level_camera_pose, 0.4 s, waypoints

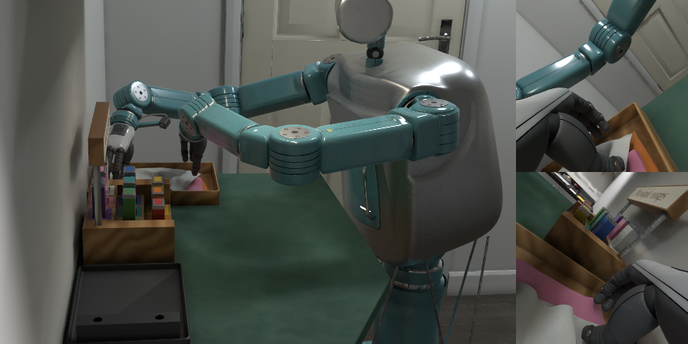R -291 589 1608, -5 97 -25, -16 -25 -95, 32, tips 15 23 124, 21 70 125, 4 70 125. L -130 557 1684, -7 96 29, 27 29 -92, 38, tips 16 -19 125, 21 -72 125, 4 -72 125. Base. Camera 1416, 1 32 95, 100 -4 0
R427647652495597475484475405032t500500500i500500500m500500500 L467639671493596529527529408038t500500500i500500500m500500500 B500500500

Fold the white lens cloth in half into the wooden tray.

R427648652495597475484475405035t501498501 L464636669493597522543522413030t500493499i500504499m500503499
